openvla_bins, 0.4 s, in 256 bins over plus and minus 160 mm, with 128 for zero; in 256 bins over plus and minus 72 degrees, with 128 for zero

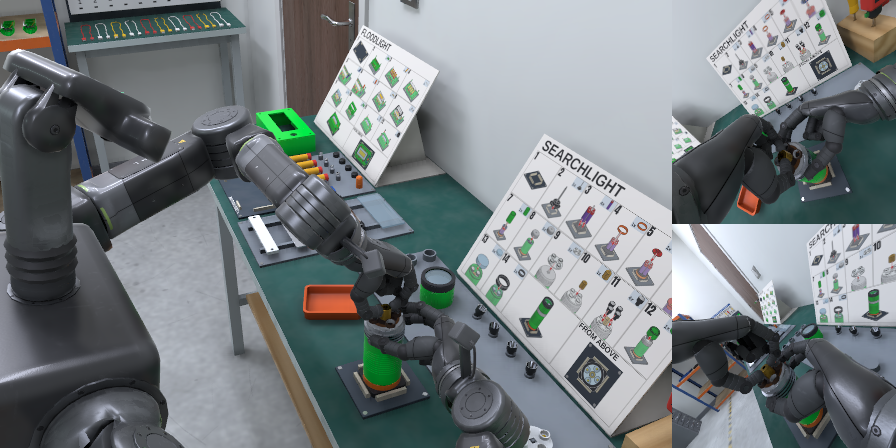R 77 153 927, -80 -7 59, 55 -46 70, 49, tips 18 16 124, 29 79 125, 5 80 125, -10 43 56, -22 42 51. L 70 129 923, 1 86 52, -84 29 -46, 4, tips 18 -33 106, 18 -59 108, 6 -45 63, -10 -42 57, -22 -42 51. Base. Camera 1533, 0 -85 -53

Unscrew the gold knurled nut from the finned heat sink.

128 128 127 128 128 128 91 128 128 128 128 127 127 128 128 128 128 128 128 128 128 128 127 128 127 128 55 83 0 128 128 128 128 128 128 128 128 128 127 127 127 128 128 128 128 128 128
